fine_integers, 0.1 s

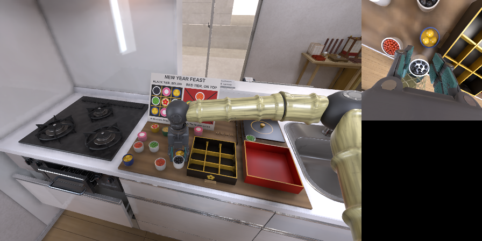R 601 80 94, 0 0 -100, 13 -99 0, 49. Base. Camera 136 11 652, 78 10 -61, 13 -99 0
60059,7962,9436,31344,2022,68,4920,0,0,0

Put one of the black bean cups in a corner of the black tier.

59851,4990,13216,31167,3932,65,4803,15,0,-1
